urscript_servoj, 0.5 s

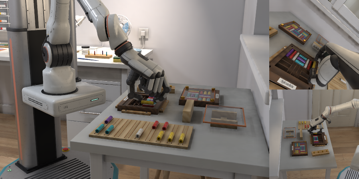R joints 10 9 114 33 40 -82, 619 5 32, 0 0 -100, 87 50 0, 21, tips 24 37 155, 24 94 157, 9 63 90, -14 60 81, -31 59 74. Torso joints 313. Base. Camera 1339 -787 377, -68 68 -27, 71 71 1
servoj([0.1762, 0.1608, 1.9949, 0.5839, 0.6943, -1.4321])
rq_move(217)
set_thumb([0.024, 0.037, 0.155])
set_index([0.024, 0.094, 0.157])
set_middle([0.009, 0.063, 0.090])
set_ring([-0.014, 0.060, 0.081])
set_little([-0.031, 0.059, 0.074])
set_torso([0.313])
set_base([0.000, 0.000, 0.0000])

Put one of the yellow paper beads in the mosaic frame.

servoj([0.1739, 0.1864, 2.0031, 0.6259, 0.6654, -1.4634])
rq_move(245)
set_thumb([0.024, 0.041, 0.154])
set_index([0.024, 0.091, 0.156])
set_middle([0.009, 0.063, 0.093])
set_ring([-0.014, 0.060, 0.083])
set_little([-0.030, 0.058, 0.076])
